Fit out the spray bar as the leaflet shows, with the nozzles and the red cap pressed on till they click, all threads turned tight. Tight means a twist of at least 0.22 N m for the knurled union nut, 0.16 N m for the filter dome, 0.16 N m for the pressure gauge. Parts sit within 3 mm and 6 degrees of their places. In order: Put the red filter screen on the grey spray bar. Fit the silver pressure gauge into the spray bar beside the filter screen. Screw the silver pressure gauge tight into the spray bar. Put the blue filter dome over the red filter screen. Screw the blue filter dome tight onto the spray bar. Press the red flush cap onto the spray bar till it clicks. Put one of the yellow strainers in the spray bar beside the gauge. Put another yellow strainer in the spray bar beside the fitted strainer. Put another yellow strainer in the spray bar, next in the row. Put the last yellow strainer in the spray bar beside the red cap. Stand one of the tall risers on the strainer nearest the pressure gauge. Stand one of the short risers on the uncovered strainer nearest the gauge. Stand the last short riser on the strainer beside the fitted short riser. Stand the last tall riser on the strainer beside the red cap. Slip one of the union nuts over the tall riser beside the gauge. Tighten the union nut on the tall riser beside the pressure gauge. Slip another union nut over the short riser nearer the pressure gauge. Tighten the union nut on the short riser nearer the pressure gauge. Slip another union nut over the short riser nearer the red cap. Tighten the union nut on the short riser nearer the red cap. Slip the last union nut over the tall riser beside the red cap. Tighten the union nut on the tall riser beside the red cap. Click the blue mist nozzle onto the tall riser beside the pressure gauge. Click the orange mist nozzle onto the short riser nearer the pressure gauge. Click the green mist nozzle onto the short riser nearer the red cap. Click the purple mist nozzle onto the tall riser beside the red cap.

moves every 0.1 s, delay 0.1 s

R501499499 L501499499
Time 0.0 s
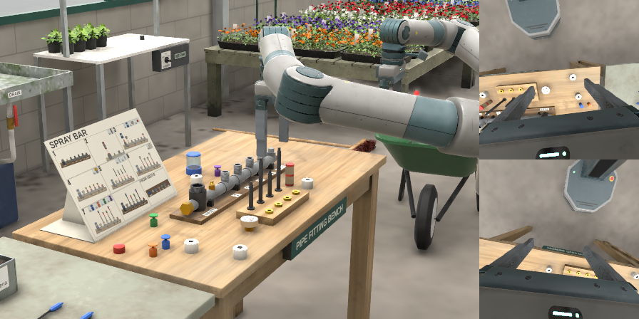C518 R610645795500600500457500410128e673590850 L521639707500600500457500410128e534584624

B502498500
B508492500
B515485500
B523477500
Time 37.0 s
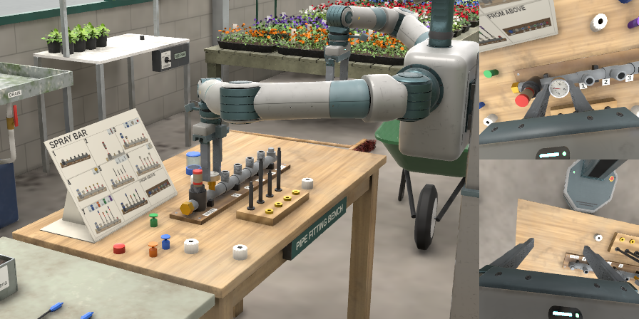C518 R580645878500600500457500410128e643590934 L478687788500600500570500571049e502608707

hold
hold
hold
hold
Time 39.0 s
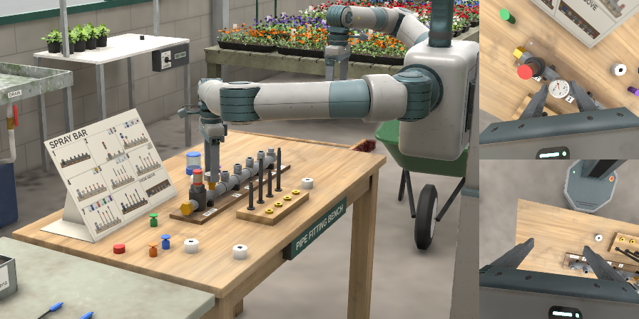C518 R580645878500600500457500410128e643590934 L478687788500600500453500588061e502608707

L501499499500425500500
L501499499500425500500e499499503
L501499499500426500500
L501499500500426500500
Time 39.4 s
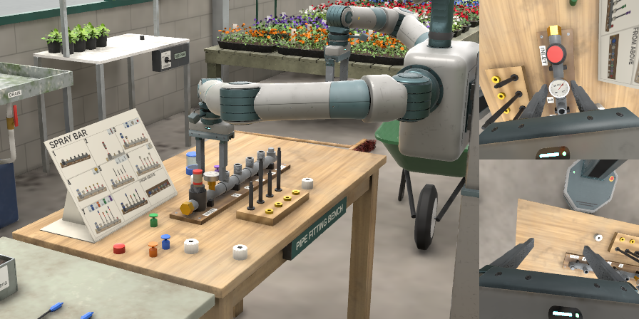C518 R580645878500600500457500410128e643590934 L478687788500600500401500513061e502608707

L501499500500426500500
L500499499500425500500e499500503
L500499499501425500500
L501499499501425500500
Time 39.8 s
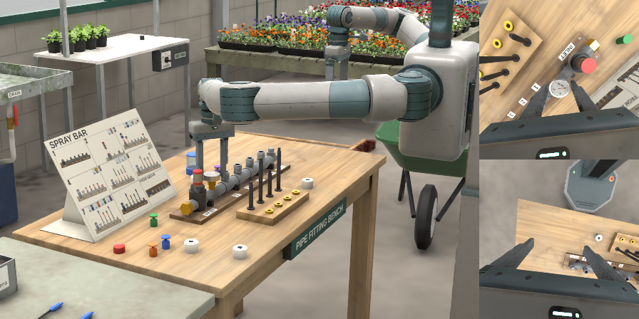C518 R580645878500600500457500410128e643590934 L478687788500600500417500444061e502608707

L501499499501426500500e499499502
L501499499500426499500
L501499499500426499500
L501499499500425500500
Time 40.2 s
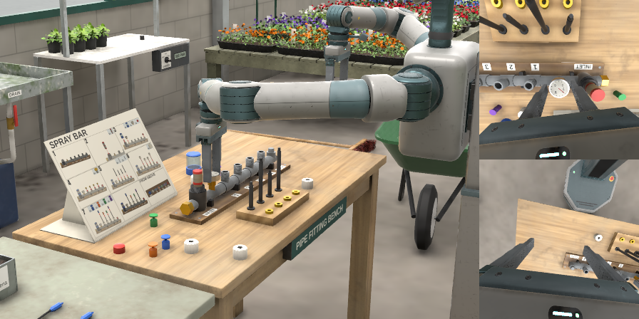C518 R580645878500600500457500410128e643590934 L478687788500600500486500401061e502608707

L501499499500429500500e499500502
L501499499500437500500
L501499500501452500460
L501499500501471500460
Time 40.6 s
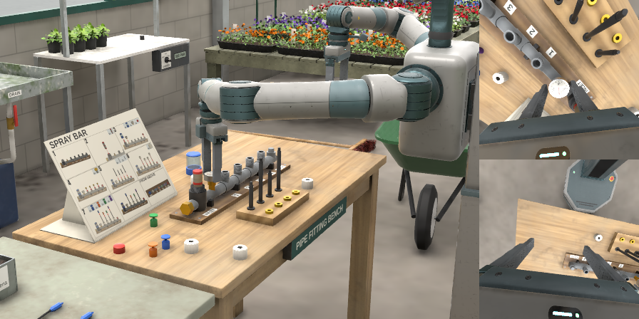C518 R580645878500600500457500410128e643590934 L478687788500600500559500419061e502608707

L501499499500486500460
L501499499500495500490
L501499499500499500490
L501500499501500500490
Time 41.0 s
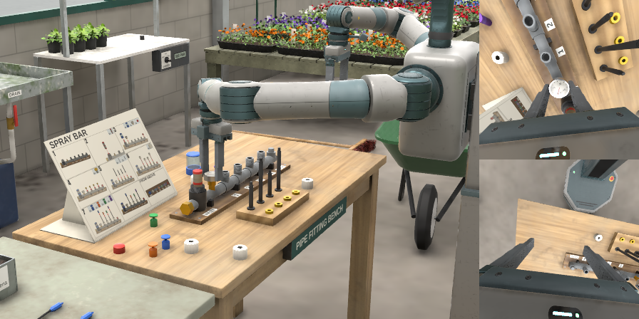C518 R580645878500600500457500410128e643590934 L478687788500600500573500431049e502608707

L501500499500507500500
L501500499500520500500
L501501499500536500500
L501501499500553500500e500501501
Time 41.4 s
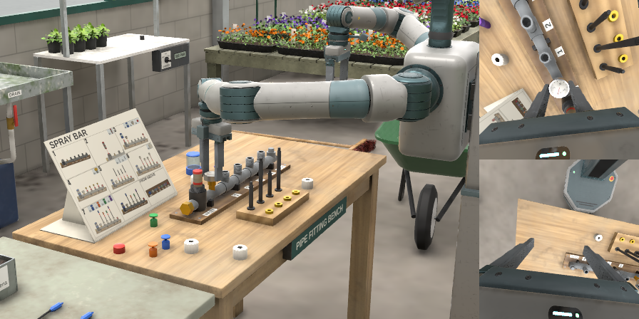C518 R580645878500600500457500410128e643590934 L478687788500600500564500423049e502608707

L501501499500564500500
L501501499500571500500
L501501499500573500500e500502501
L501501499500574500500
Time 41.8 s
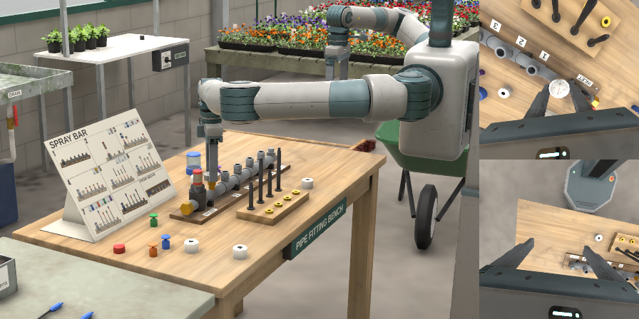C518 R580645878500600500457500410128e643590934 L478687788500600500500500400049e502609707

L501501500500574500500e500499501
L501501500500574500500
L501501500500575500500
L501501500500575500500e500501501
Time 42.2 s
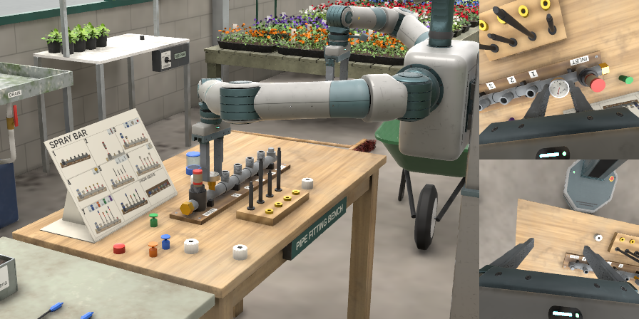C518 R580645878500600500457500410128e643590934 L478687788500600500420500440049e502608707

L501501500500575500500
L501502500500574500500
L501502500500574500500e500501501
L501502500500575500500
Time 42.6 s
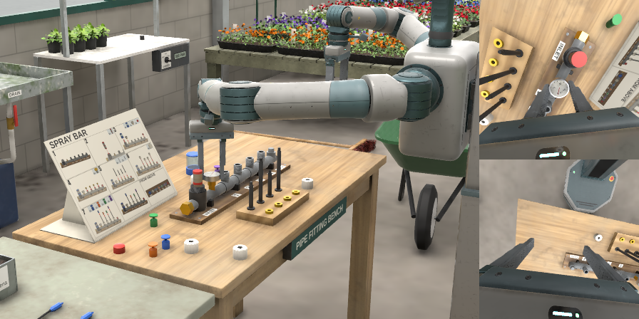C518 R580645878500600500457500410128e643590934 L478687788500600500400500509049e502609707

L501502500500575500500
L501502500500575500500e500501501
L501502500500574500500
L501502500500574500500
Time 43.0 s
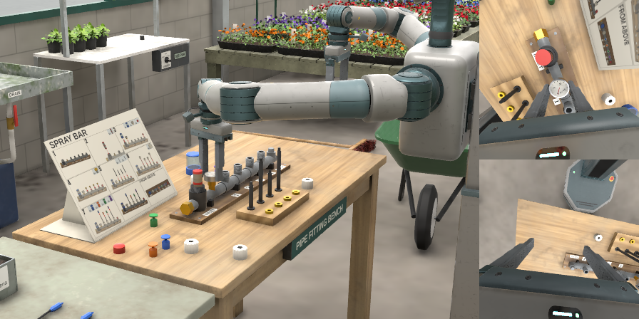C518 R580645878500600500457500410128e643590934 L478687788500600500440500580049e502608707

L501502500500574500500e500501501
L501502500500575500500
L501502500500571500500
L501502499500563500500
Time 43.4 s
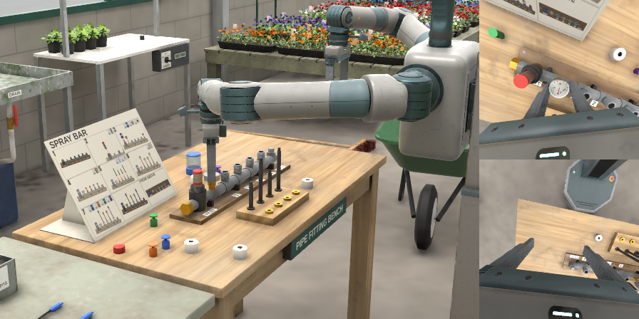C518 R580645878500600500457500410128e643590934 L478687788500600500517500599049e502608707

L501502500500548500500
L501501499500532500490
L501501499500517500490
L501501500501508500490
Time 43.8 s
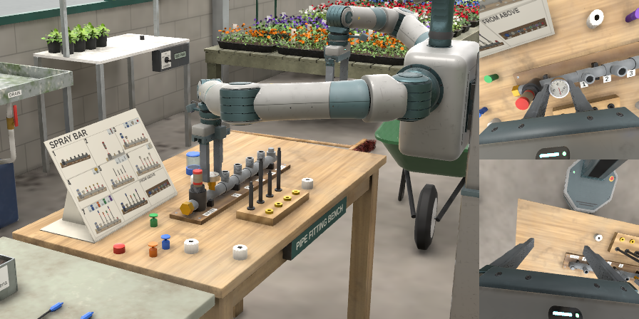C518 R580645878500600500457500410128e643590934 L478688788500600500561500579049e502609707

Le499497502
hold
hold
hold
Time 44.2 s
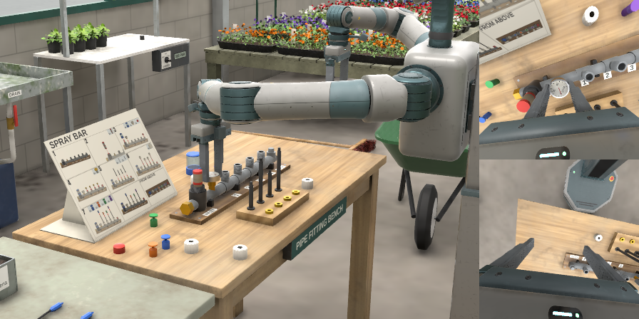C518 R580645878500600500457500410128e643590934 L478688788500600500563500578048e502608707

hold
L501501499500503500528
hold
hold
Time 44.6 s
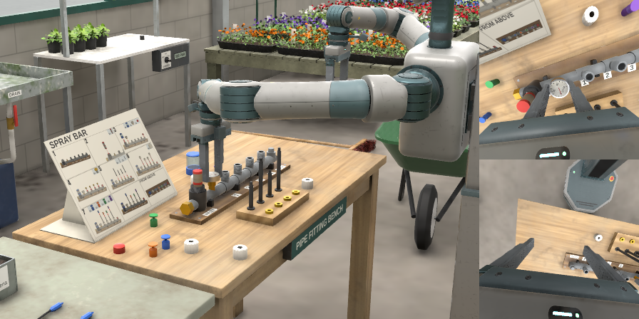C518 R580645878500600500457500410128e643590934 L478688788500600500564500577076e502608707

hold
L501497499
L501492499
L501484500
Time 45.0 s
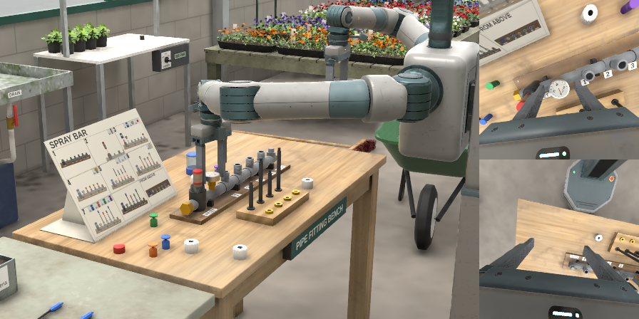C518 R580645878500600500457500410128e643590934 L478688788500600500565500576076e502608707

L499475507501499502500
L498469516502497503500
L494470537504495505500
L491475557505493506500
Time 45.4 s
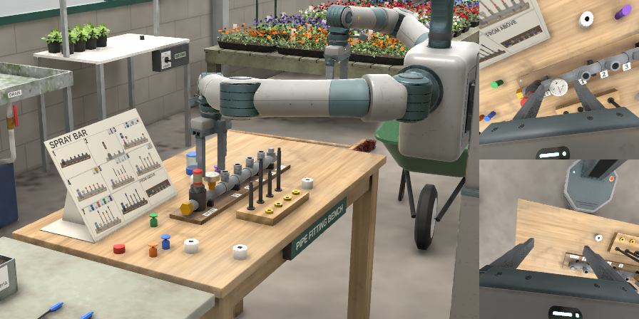C518 R580645878500600500457500410128e643590934 L478681791498600501563500577076e501604709

L488482575505492507500
L487488584505492507500e502497576
L487493589505492507500e507500582
L486497590506492508500e512502585
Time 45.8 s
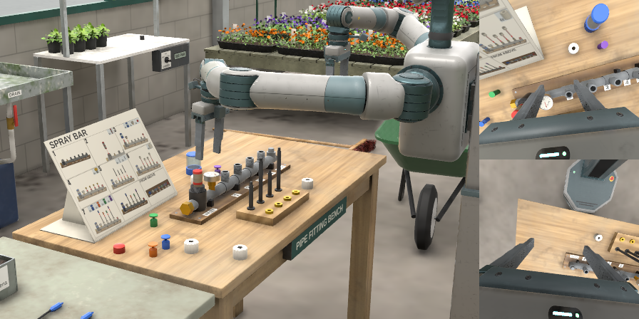C518 R580645878500600500457500410128e643590934 L473675815491599506557500582076e501602732

L486501590506492509500e519505585
L484505588506492509500e525508588
Re499501500 L483510581505492509500e530514585
L483514572505493509500
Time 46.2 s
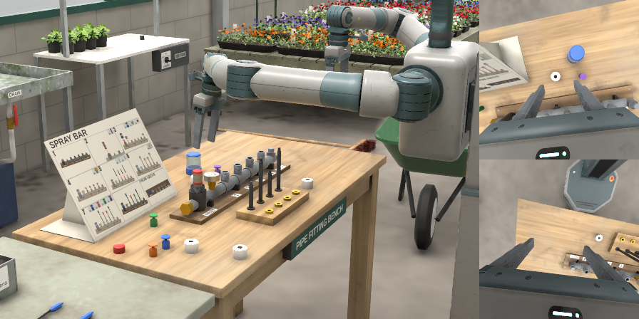C518 R580645878500600500457500410128e643590934 L468676844483598510549500587076e508604759

L486518552504494508500
L490518532503496506500
L493513515
hold
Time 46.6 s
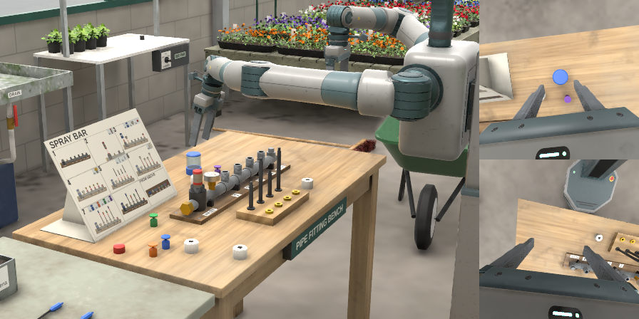C518 R580645878500600500457500410128e643590934 L464681861475596512543500590076e515610775

hold
L500500499501500501500
hold
hold
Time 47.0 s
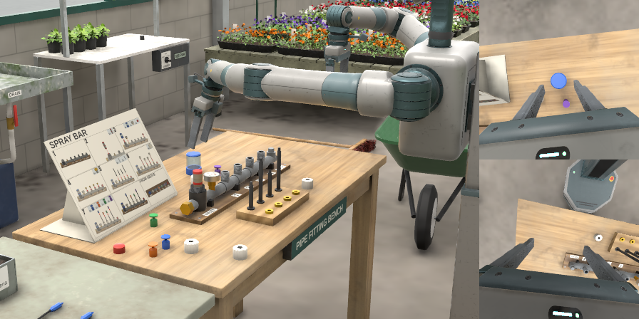C518 R580645878500600500457500410128e643590934 L463683862474596512543500590076e516610775

hold
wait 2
L501498497
hold
hold
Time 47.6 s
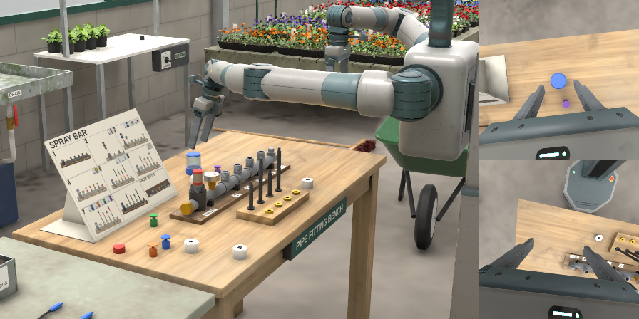C518 R580645878500600500457500410128e643590934 L463683862474596513543500590076e515610775

hold
hold
L499505499
L496512499
L493524501
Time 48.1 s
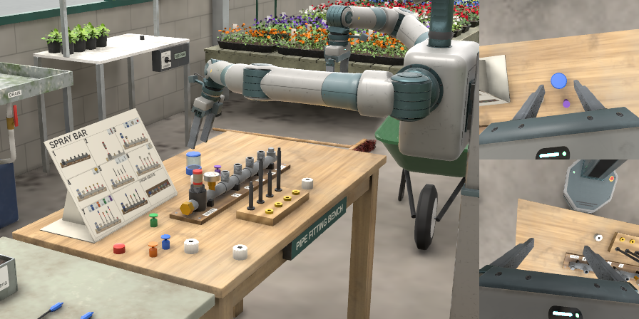C518 R580645878500600500457500410128e643590934 L462683862474596513543500590076e516611776

L491532502
L492532503
L494525502
L497514501
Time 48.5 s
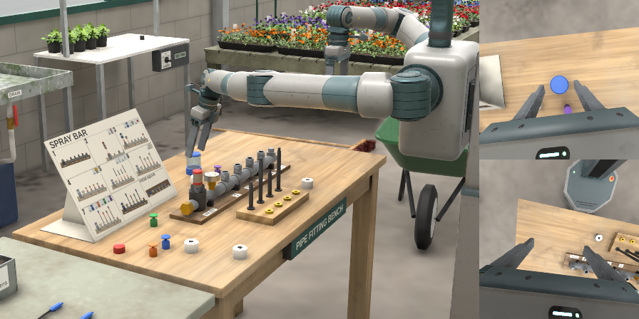C518 R580645878500600500457500410128e643590934 L459693863474596512543500590076e520618781

L499506499500500501460
L501501498500500501460
L501499498500500501460
L501499498500500500460
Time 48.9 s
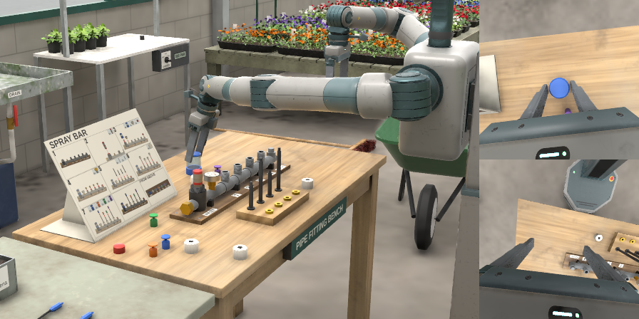C518 R580645878500600500457500410128e643590934 L459696863474596512543500590049e520619782

L501499498500500500490
L501499498500500500490
L502499498500500500490
hold
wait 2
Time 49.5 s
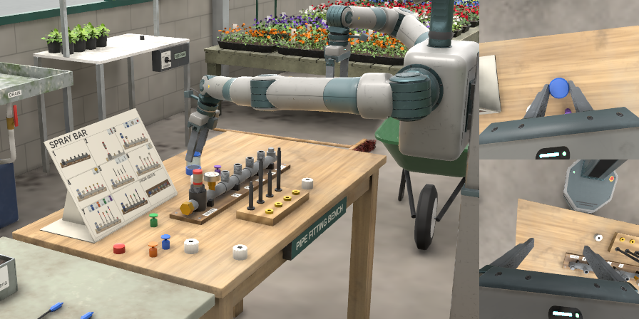C518 R580645878500600500457500410128e643590934 L459696863473596512543500590049e521619782

hold
L501494497501499500500
L500488495501496500500
L498480486500488500500
L498474476500478500500e491481489
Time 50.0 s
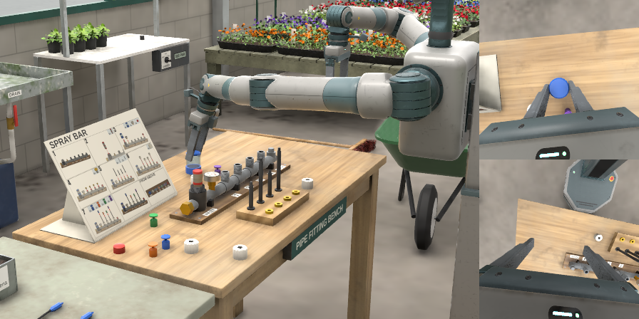C518 R580645878500600500457500410128e643590934 L458692861473596511536500593049e519618781

L498468459500465500500
L500462444500453500500
L503459429500443499500
L507458419500437499500e479471459
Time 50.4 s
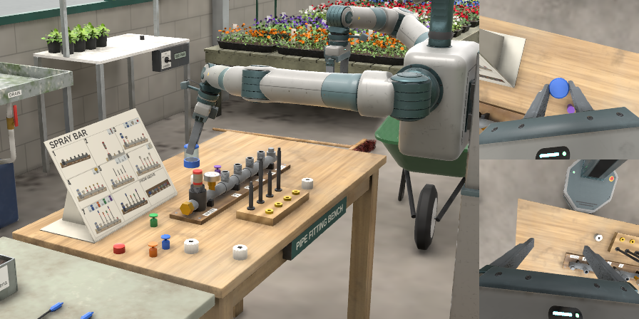C518 R580645878500600500457500410128e643590934 L458683847470595499494499600049e512608770

L510458414500435499500e481470456
L513460412499434499500
L516462412499434499500
L517462412499433499500
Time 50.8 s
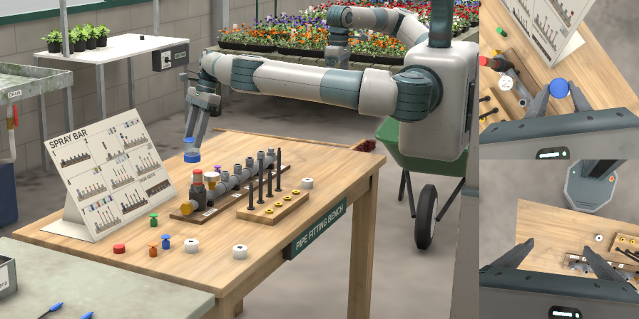C518 R580645878500600500457500410128e643590934 L462670820479596481429498570049e506599753

L517463413499432499500e488483447
L517465413499432498500e491477444
L516470415499431498500e494475441
L514477419499432498500e498474439
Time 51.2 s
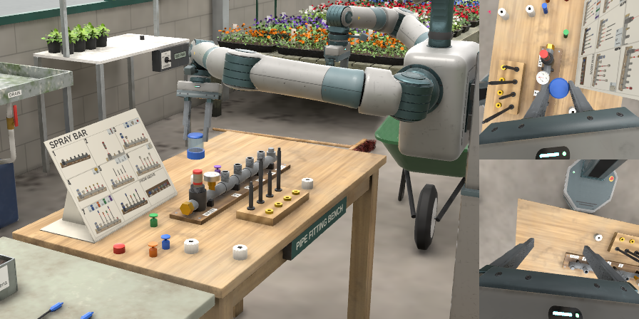C518 R580645878500600500457500410128e643590934 L467659793498596472400499503049e503592733

L510487430500438498500e499484444
L506497443500446499500e500495451
L503505460500460499500e500503465
L500509475499473499500
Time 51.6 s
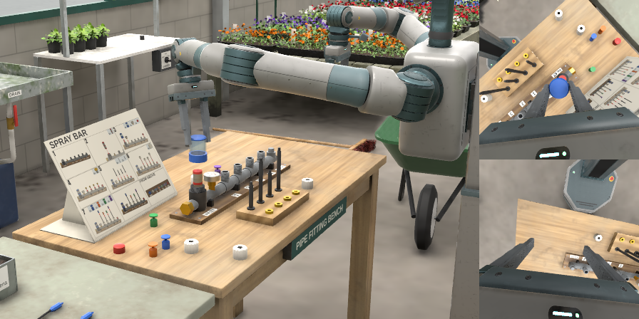C518 R580645878500600500457500410128e643590934 L469657773516596477418500443049e503588715

L500507487499485499500
hold
hold
hold
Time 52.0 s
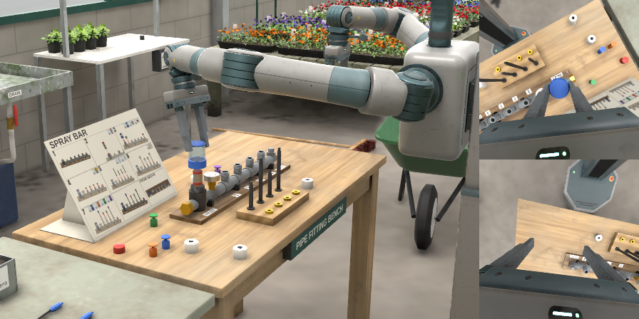C518 R580645878500600500457500410128e643590934 L469659770520595478426500433049e503589713

R501499499
hold
L500499499
hold
L501502500
L501506500
L501511500
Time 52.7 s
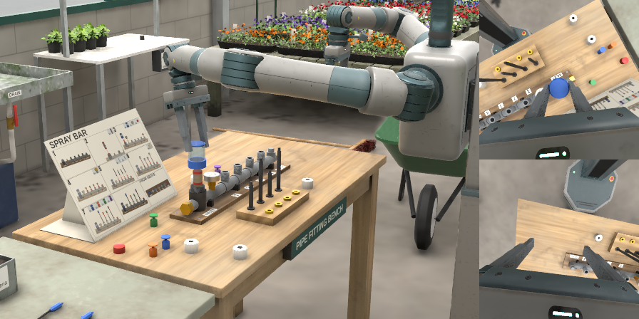C518 R580645878500600500457500410128e643590934 L469659770520595478426500433049e502590713

L501516499
L501525499
L501533499501500501500
L501534499
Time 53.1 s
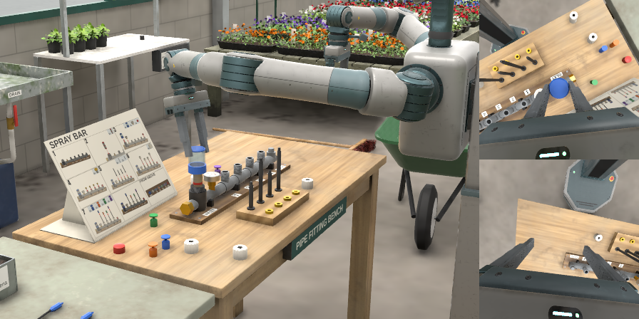C518 R580645878500600500457500410128e643590934 L469667770520596478426500433049e502594713

L500528499
L501521499
L501515499500500500500
L501510500
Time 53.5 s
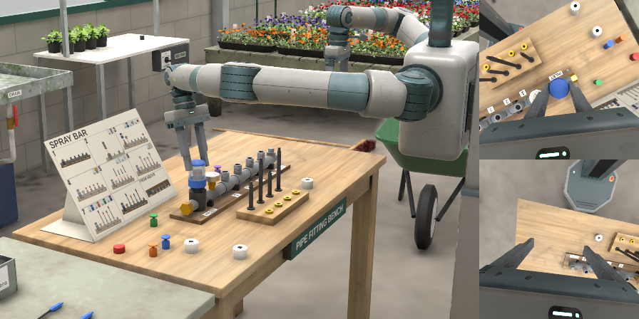C518 R580645878500600500457500410128e643590934 L469675770519596479426500433049e501598713

L501505500500502500500
L500503499500513500500e500498506
L500503499500528500500
L500503499500545500500
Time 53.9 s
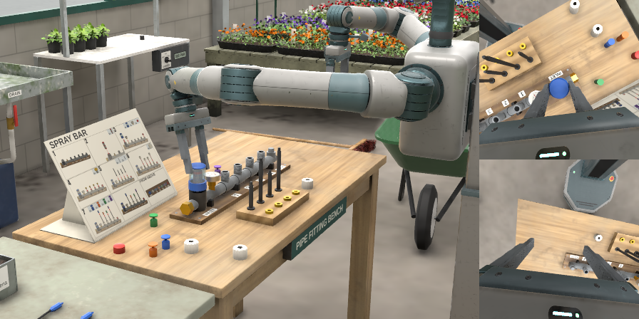C518 R580645878500600500457500410128e643590934 L469676770518596477421500438049e501598714

L499503499500558500500
L499503499500566500500e501494494
L499503499500570500500
L499503499500571500500
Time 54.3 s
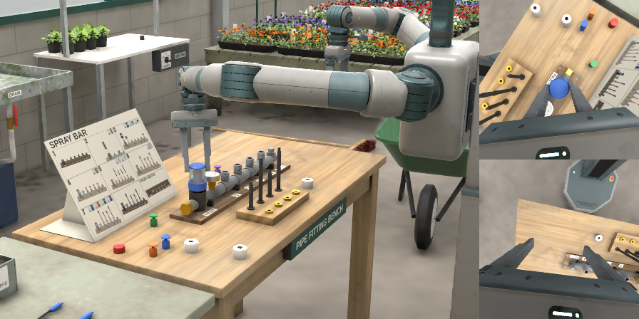C518 R580645878500600500457500410128e643590934 L469676770501596471400500496049e502596712

L499503499500572500500e503496474
L499502500500572500500
L500502500500572500500
L500502500500572500500e508500459
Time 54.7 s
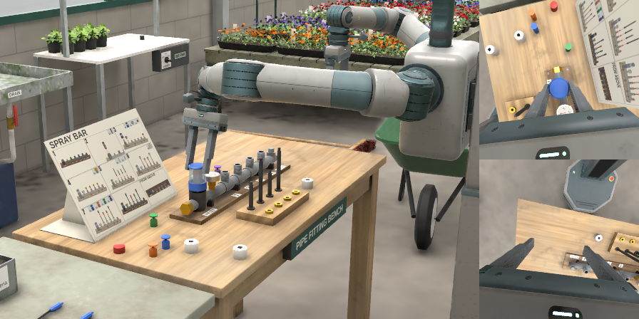C518 R580645878500600500457500410128e643590934 L468676770480596479427500569049e503594702

L501502500500572500500
L501502500500571500500
L501502500500569500500e512506457
L502501500500566500500
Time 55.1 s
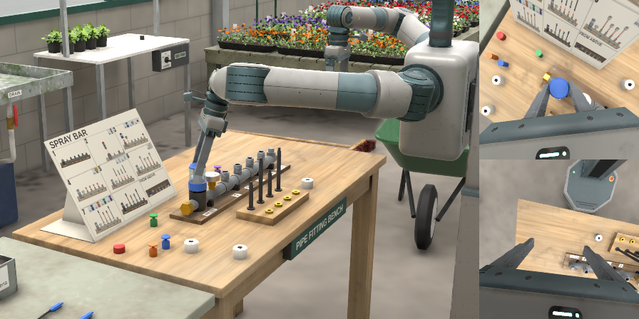C518 R580645878500600500457500410128e643590934 L468676771471596500498500600049e507595687

L502501500500563500500
L502501499500559500500e509506475
L502501499500553500500
L502501499500540501500
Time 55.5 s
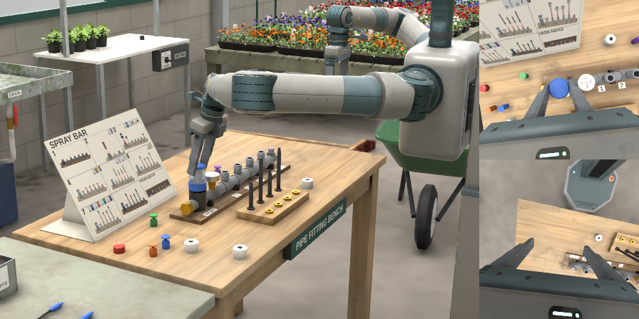C518 R580645878500600500457500410128e643590934 L468676771477596519563500578049e510596678

L502501498500524501500
L501501498
hold
L501501498500502500500
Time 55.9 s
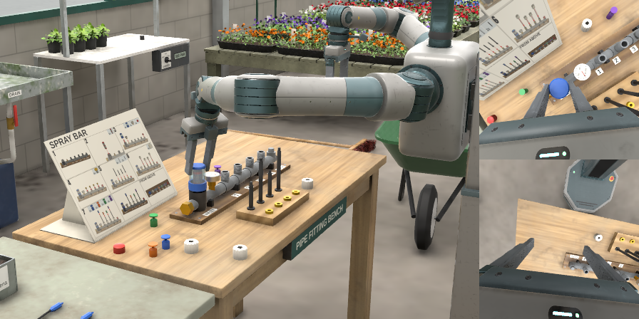C518 R580645878500600500457500410128e643590934 L468676771483595524582500558049e511597676

hold
hold
hold
L501501498500500500511
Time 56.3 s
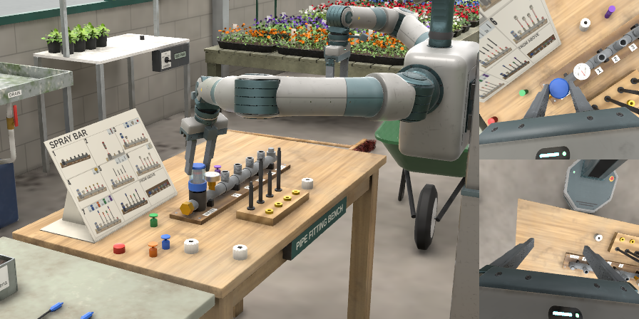C518 R580645878500600500457500410128e643590934 L468676771483595525582500557049e511597676

hold
hold
hold
L501498500500498500500
L501498499499487500500
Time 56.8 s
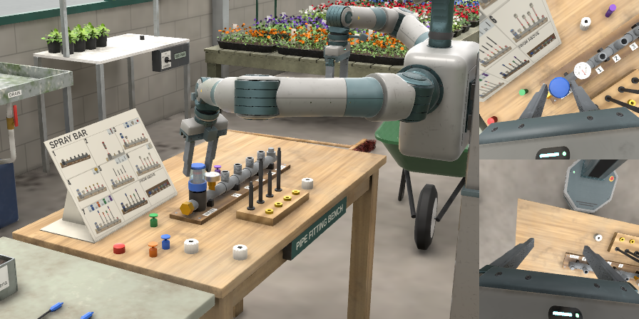C518 R580645878500600500457500410128e643590934 L468677771483596525582500557060e511598676

L501498499499473499500
L501498499498458498500e493491519
L501498499498448498500
L500498499498440497500
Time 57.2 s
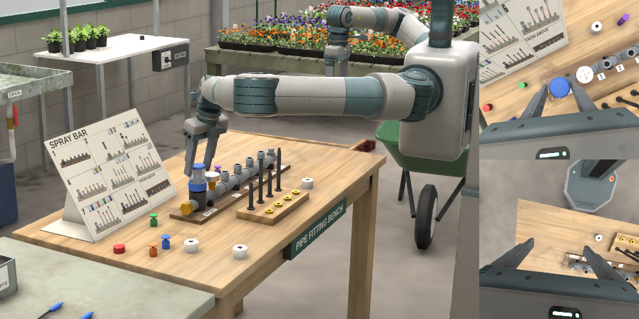C518 R580645878500600500457500410128e643590934 L468676771478596515554499584060e509595681

L500499498499435497500e488493538
L500499499499432497500
L501499498500430497500
L502499498501429497500e491497537
